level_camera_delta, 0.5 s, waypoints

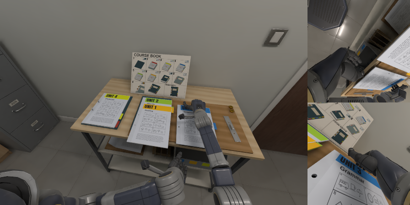R 262 576 592, 13 82 56, 11 -58 81, 0, tips 76 74 86, 21 68 126, 3 68 126, -13 65 122, -27 68 109. L 114 566 255, 48 26 84, 13 -97 23, 26, tips 15 -26 124, 21 -67 126, 4 -67 125, -13 -68 122, -28 -70 110. Base. Camera 594, 0 66 75, 100 0 0

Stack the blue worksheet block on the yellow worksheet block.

R495500465500500500500t497499502i500497499m501499500r500500500l502500500 L500500500499500500501t500500501i500499500m500499500r500500500l500500500 B500499500
